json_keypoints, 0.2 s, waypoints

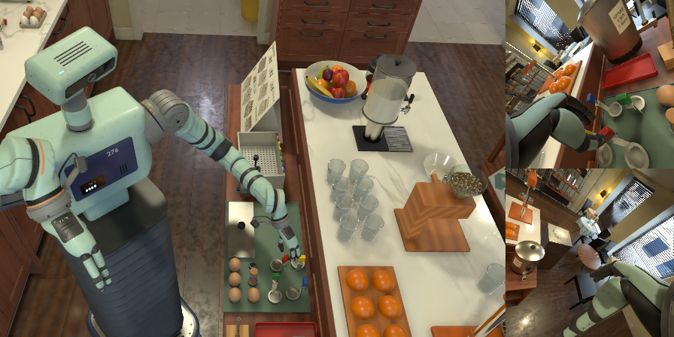R 432 -182 736, 0 0 -100, 100 0 0, 81, tips 13 -10 103, 18 89 104, 3 90 105. L 419 390 148, 0 0 -100, -100 -3 0, 26, tips 13 -20 104, 18 -59 105, 3 -59 105. Base. Camera 880 -260 1420, -47 47 -74, 66 75 5
{"right": {"points": [431.6, -181.8, 856.0, 381.3, -181.7, 736.0, 481.9, -181.7, 736.0], "thumb": [12.6, -10.3, 103.3], "index": [17.8, 89.0, 104.3], "middle": [3.4, 89.6, 105.3]}, "left": {"points": [418.4, 389.9, 267.5, 395.4, 389.0, 147.5, 441.7, 390.2, 147.5], "thumb": [12.7, -20.1, 104.1], "index": [17.6, -59.1, 105.0], "middle": [3.1, -58.9, 105.2]}, "base": [0.0, 0.0, 0.000]}

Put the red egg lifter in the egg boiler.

{"right": {"points": [432.0, -182.3, 855.9, 381.8, -182.1, 735.8, 482.4, -182.2, 735.9]}, "left": {"points": [418.0, 389.0, 254.4, 395.2, 388.3, 134.4, 441.2, 389.5, 134.5], "thumb": [12.8, -19.8, 104.2], "index": [17.6, -59.3, 105.0], "middle": [3.1, -58.8, 104.7]}, "base": [0.1, 0.0, 0.000]}
